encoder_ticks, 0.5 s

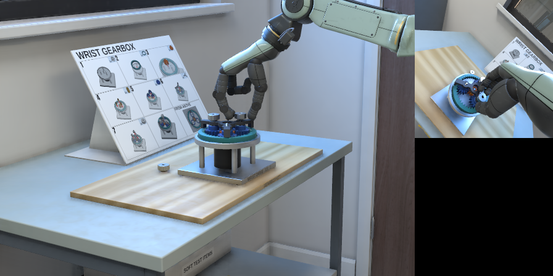R joints -5 -15 118 11 -67 -18, 463 91 144, 2 0 -100, 92 38 2, 29, tips 19 32 149, 31 80 150, 8 80 150, -13 49 80. Torso joints 820. Camera -422 1288 451, 62 -75 -24, -78 -63 -2
1988,1882,3388,2177,1287,1839,29,19,32,149,31,80,150,8,80,150,-13,49,80,820

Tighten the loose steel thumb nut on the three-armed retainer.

2104,1984,3296,2430,1068,1360,28,20,32,149,31,80,150,8,80,150,-13,49,79,820
